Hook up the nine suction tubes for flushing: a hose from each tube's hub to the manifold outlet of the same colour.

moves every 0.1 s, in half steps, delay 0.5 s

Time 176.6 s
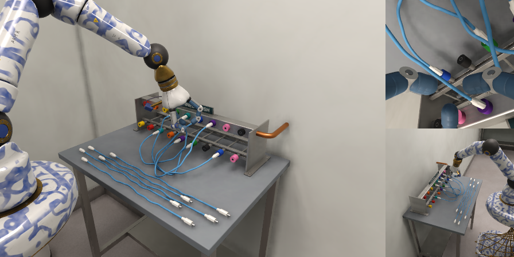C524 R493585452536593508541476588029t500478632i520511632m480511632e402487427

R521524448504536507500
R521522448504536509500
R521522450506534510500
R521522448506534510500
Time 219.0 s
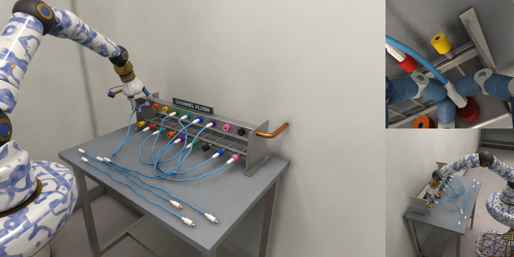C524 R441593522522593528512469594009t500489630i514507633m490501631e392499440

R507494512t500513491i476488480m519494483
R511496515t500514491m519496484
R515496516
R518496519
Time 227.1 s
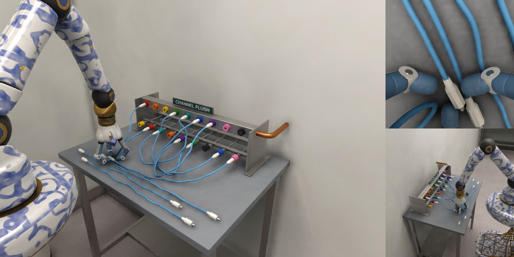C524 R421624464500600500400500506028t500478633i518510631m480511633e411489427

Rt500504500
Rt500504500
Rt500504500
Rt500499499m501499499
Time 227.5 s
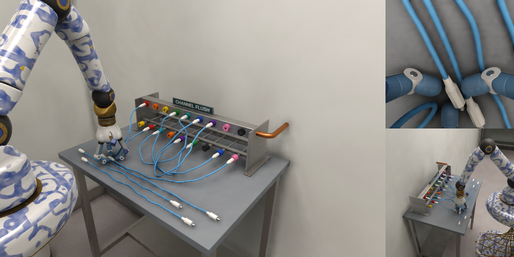C524 R421624464500600500400500506024t500482633i519510630m481511633e411490427

Rt500501498i498499501m504497498
Rt500503497i495498499m507495496
Ri495497499m507496497
hold
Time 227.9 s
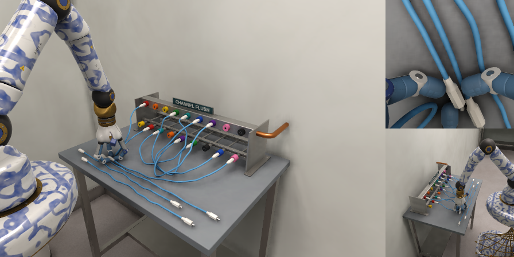C524 R421624464500600500400500506021t500487633i519510630m481511633e411490427

hold
hold
Rt500503499i494497498m504499498
Ri493496498
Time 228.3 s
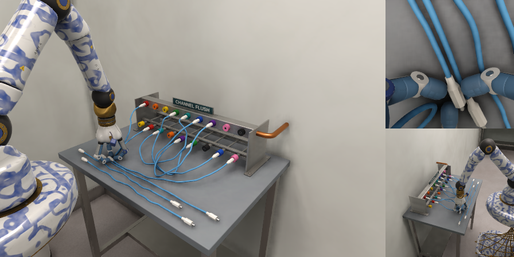C524 R421624464500600500400500506018t500489631i518510630m484509631e411490427

Rt500503499m504499498
Rt500503499
Rm504499499
Rt500503499i492496498
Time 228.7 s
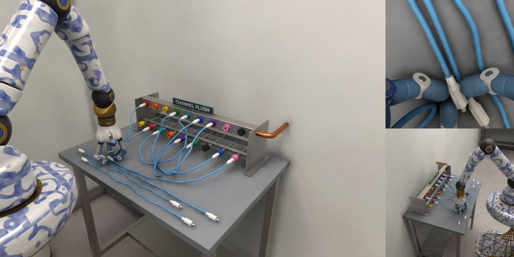C524 R421624464500600500400500506014t500490630i518510630m487506630e411490427

Ri492496497
hold
Rt500498500i495497499m499501501
Rt500491502i498499501m495504503
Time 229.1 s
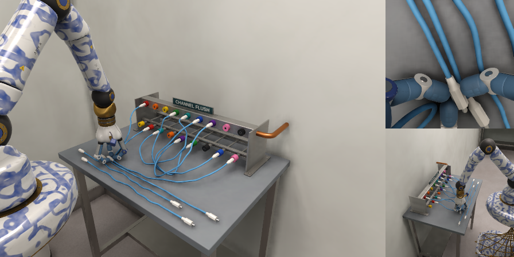C524 R421624464500600500400500506011t500492630i518510630m489505629e411489427

Rt500489502i499500502m493505503
Rt500490502m494505503
Rt500495501i500500503m495505503
R502504500t500499500
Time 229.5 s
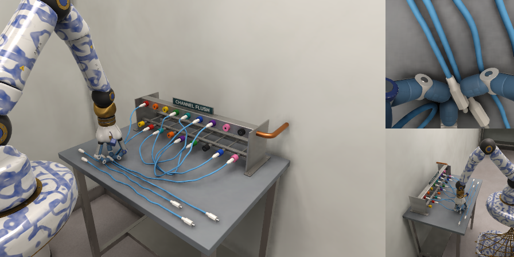C524 R421624464500600500400500506010t500492630i517510630m490505629e411489427

R507504498i500500504
R507504496t500506500i502501503m504498500
Ri503500502m505497499
Rm506497499
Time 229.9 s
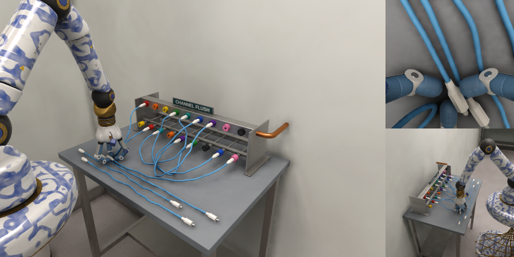C524 R421624464500600500400500506021t500482632i517510630m484508632e411489427

Rt500504500m506497499
R502504499t500504500
Rt500504500m505498499
Rt500504500m505498499
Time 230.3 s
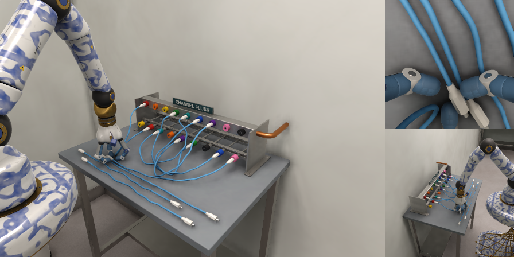C524 R422623463500600500400500506023t500482632i515511631m481511634e411489426

Rt500504500i503499502m505498499
Rt500499500m505498499
Rm505498499
Ri503499502m505498499
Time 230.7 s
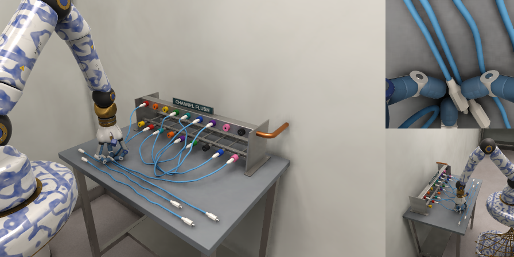C524 R422624463500600500400500507015t500488633i516512630m487507633e411489426

Rm506498499
Rm506498499
Ri503500503m506498499
Rm506498499
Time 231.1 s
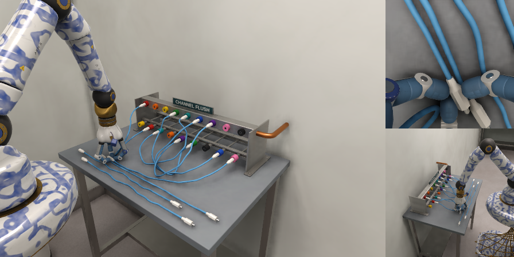C524 R422624463500600500400500507011t500491633i516512630m490505633e411489426

Rm507498499
Rt500502499i500499501m505499497
R501506496498500500500t500505497i497497499m507498494
Rt500506497i495496499m508497493
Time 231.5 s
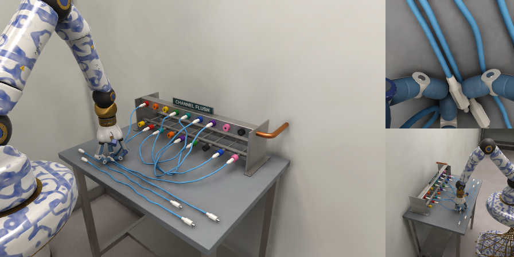C524 R422624463500600500400500507010t500489633i517512630m493503634e411489426

Rt500505497
Ri496497499
hold
hold
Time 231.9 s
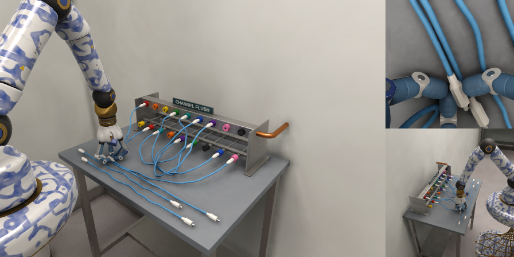C524 R422623464500600500400500507009t500489633i518511631m495501634e411489426

hold
R504482499i495496499m509497494
R511458499500502498500t500505497m509496493
R524434496503510497500m509496493
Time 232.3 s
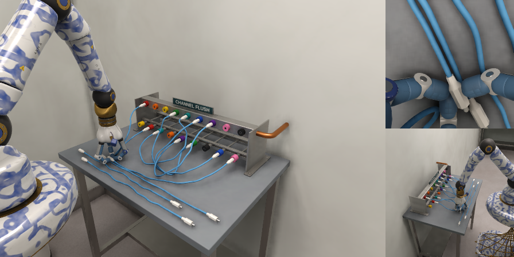C524 R422624463500600499400500507007t500491632i517511630m495501633e411490426

R536420495503520497500t500503498i496498498m507497495
R545422495501530494500i495498498
R549432494502536492500t500504497m508496494
R553440493504536493500i493497497m509496493
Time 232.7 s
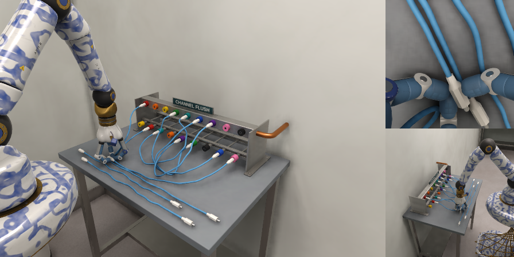C524 R422622463500600499400500507007t500491632i518510631m495502633e411489425

R560448490506536493500t500505497
R569462488506538491500t500504497i494498497m508496494e494490484
R574476486506538491500t500503498i496499498m507497495e500498494
R576486484506538493500i495498498
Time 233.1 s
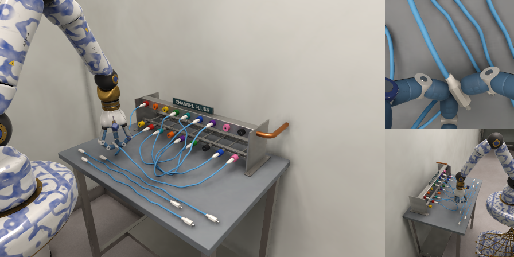C524 R430607462503600501402503521007t500491632i519510631m495502633e408480415

R579488483508538494500
R579490483508536492500i495498498
R579490483508536492500
R579490481510536492500
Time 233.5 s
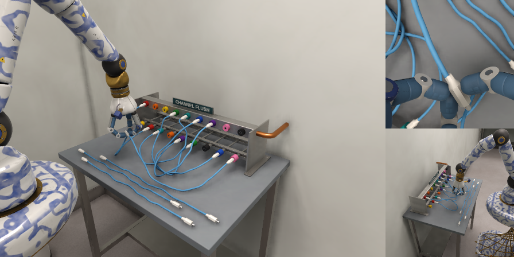C524 R443596460509600504412506547007t500491632i519510631m495502633e406476409

R577488480510536492500
R577488482510536494500
R579490483512536495500
R579490483512536493500
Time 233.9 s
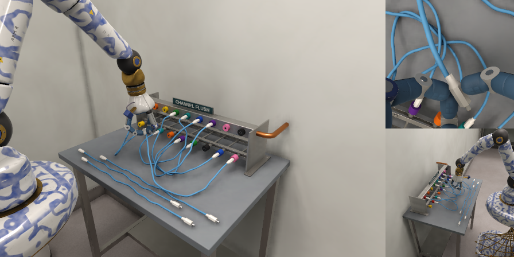C524 R460593457515599506429507570007t500491632i519510632m495502633e409477408

R577490482512536493500
R577488482514536495500
R579490483514536495500
R579498489514536495500
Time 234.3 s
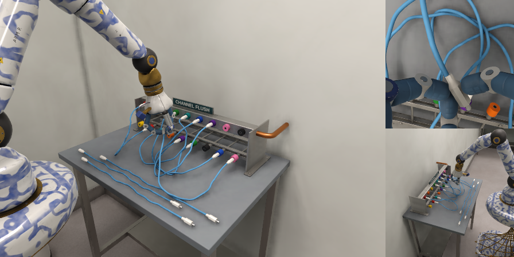C524 R477590453522597508451504587007t500491632i519510632m495502633e414479408

R579508497516534496500
R580524510514530495500
R577534521512524495500t500504497i494497497m508496494e545552536
R563530530507514496500i493497496m509495493
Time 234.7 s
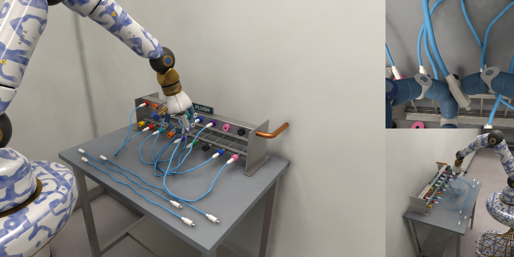C524 R494588449528596510477496597007t500491632i519510632m495502633e420481409

R542518529
R520508517502502499500t500505497
Rt500504498i494498498m508496494
Rt500505497i493497497m509496493
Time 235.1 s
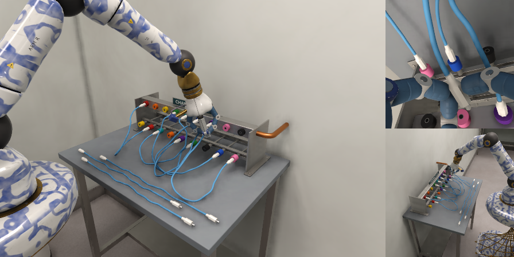C524 R512590448533594512502487599007t500491632i519510632m495502633e429488412

hold
hold
R500498502495510505500
R499496504492520508500
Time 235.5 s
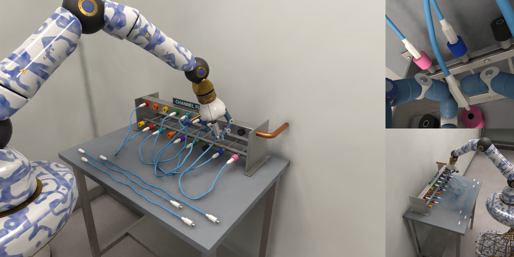C524 R522594453535593513509483598007t500491632i519510631m495502633e435496417

R500496508491524510500t500504497m509496494
R500496508491524512500t500504498i494499498m508496495
R500498510491524512500t500504497i494498497m509496494
R498498508491524510500t500505497i493497497m510495493
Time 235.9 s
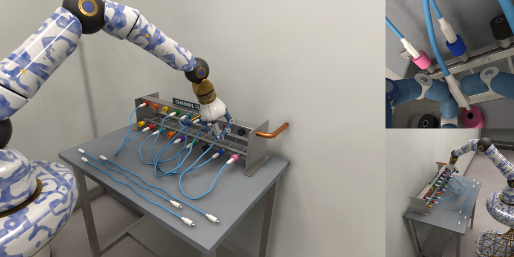C524 R522594454536593513509483598007t500492632i519510631m495502633e435496417

R498496508491524510500
R500498510491524510500
R501502511494516507500
R502502509
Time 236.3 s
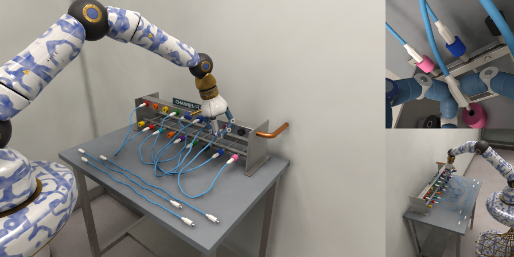C524 R522593454529596502526490596007t500491632i518509631m495502633e436502423

R502502507
R504502507498498500500
R505500503498494500500
R506496501496490499500
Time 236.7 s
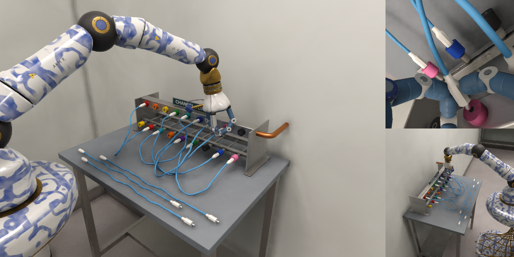C524 R522592455521598493542498591007t500491632i518508631m495502634e439509426

R507492498496486499500
R509490496498486500500
R507492498503484497500
R502496500506482491500
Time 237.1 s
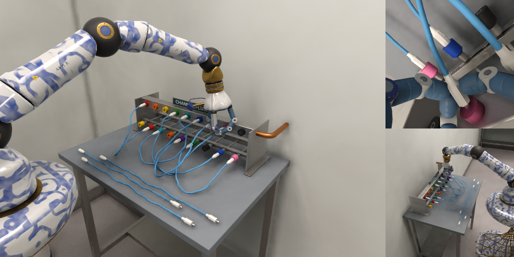C524 R523592456519598491544499590007t500491632i518509631m495501634e440511427

R500496502509482488500
R500496500512482486500
R500498500511482488500
R500498500511484488500
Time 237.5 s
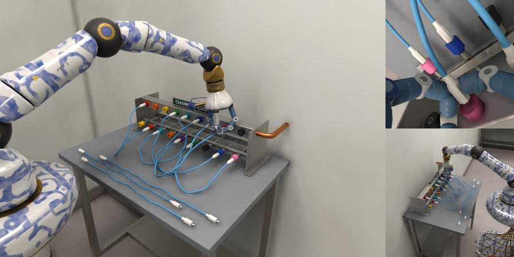C524 R524591456520598491536501593007t500491633i519508632m496502634e441511426

R500498500511484488500
R500498500509484488500
R500498500506490493500
hold
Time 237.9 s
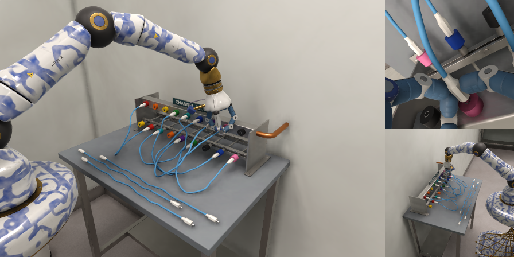C524 R524591456528596500523493597007t500491633i519508632m496502634e437504423

hold
R501498504t500507495i490496494m512494490
R502498507t500514489i481491486m520490480
R504498509t500520481i474487476m527486467
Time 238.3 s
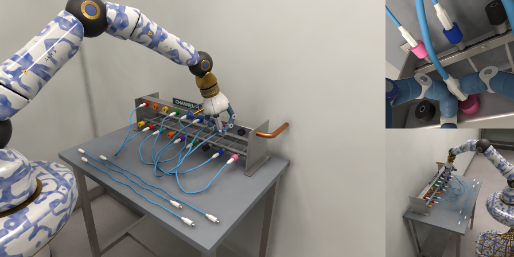C524 R524591456536593511510484598007t500491633i519509632m496501634e435498419

R507498512t500521481i474487477
R509498515t500520482i474488477
R511498515
R510500517
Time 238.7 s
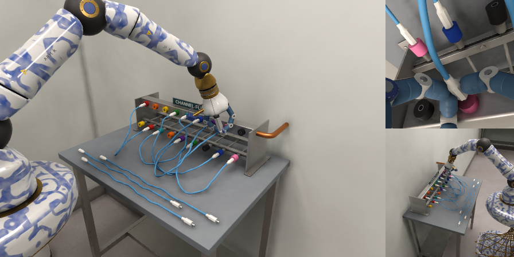C524 R524591456536592513509483598007t500491633i519509632m496501634e435497418

R512500519
R512500519
hold
hold
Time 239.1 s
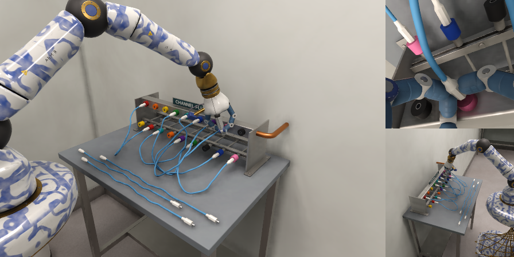C524 R525591457536593512509483598005t500491632i518506631m496500632e436499419

R507500512t500519485i476493482m523490474
R504500507t500516489i480495487m519492480
R500500502t500512492i485498492m515494486
R497500497t500508495i490498495m511496491
Rt500503498i496499498m504498497
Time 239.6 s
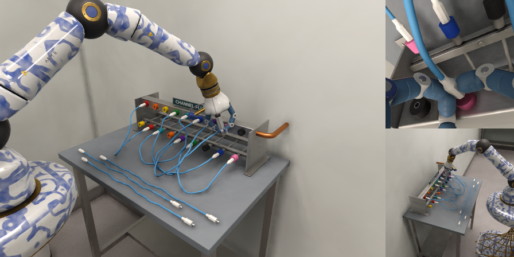C524 R526591458536592513509483598006t500490632i519504631m497499632e437499419

Rt500499500i500498500m500499500
Rt500498500i501499500m500500499
Rt500498499i501499499m499500499
Rt500498499i502500499m499501499
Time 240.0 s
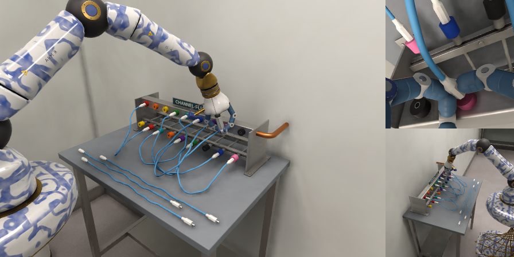C524 R525591458536592513509483598006t500491632i519505631m496499632e436498419

Rt500495499i504503499m495504499
Rt500494500i506507500m488510499
Ri504507501m485512499
Rt500497501i501504502m485513501
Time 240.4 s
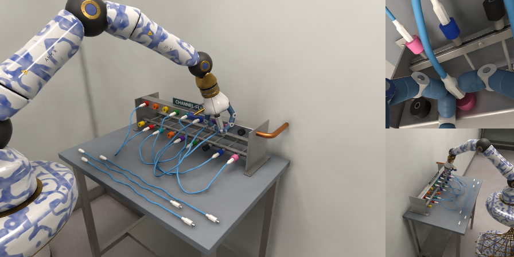C524 R525591458536592513509483598009t500488633i520506632m495500634e436498418

R502502500i498501501m486513503
R497508497i496499501m491510503
R493510494i496499500m493508504
R493512494i496498500m495506505
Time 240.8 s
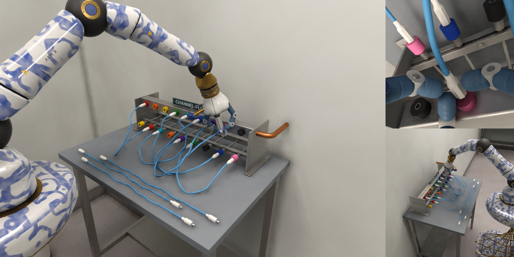C524 R525591457536592513509483598017t500483632i524509631m492501630e436498418

R493514494i496498500m498504505
R495514497i496498500m500502504
Rm503500503
Rm504499502
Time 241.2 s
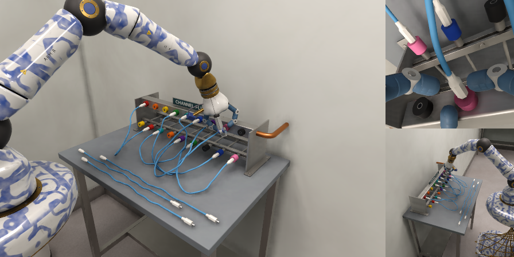C524 R524591457536592513509483598031t500480633i524513633m480511629e435497418

Ri498499500m505499502
Rm506498501
R499508504i498499499m507498499
R499506506t500501500m506497498
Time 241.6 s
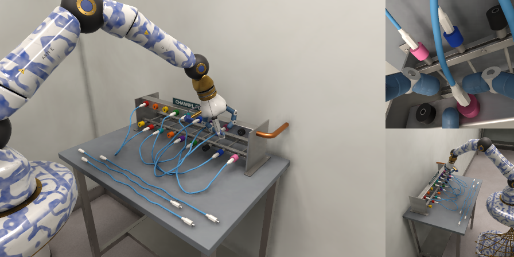C524 R523592455537592514509482598031t500480633i519511633m476515633e435496417

Rt500504500i499500499m508496497
R501506504m506497499
Rt500504500m505498500
Rt500503500m504498500
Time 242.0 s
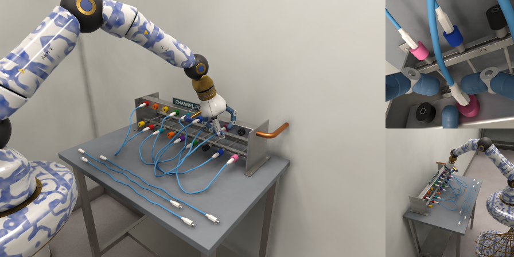C524 R523591455538592514509482598029t500480633i518510633m477514635e434496417

Rt500504500m505498500
Rt500504500m505498500
Rt500504500m505498499
Rt500505500m506497499
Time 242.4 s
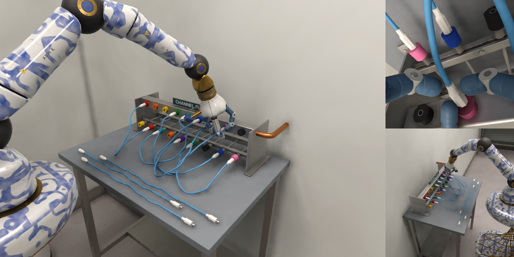C524 R523592456537592513509482598020t500483633i517510632m485508633e435496418

Rt500505500m506497499
Rt500505500m506498499
Rt500499499m507498498
Rt500502497i497498498m505499496
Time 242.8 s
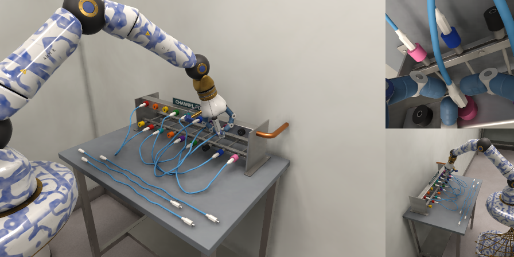C524 R523592456536592513509483598015t500488633i517510632m488506634e435497418

R500500502t500504496i494496496m507498494
Rt500505497i493495496m508498494
hold
hold
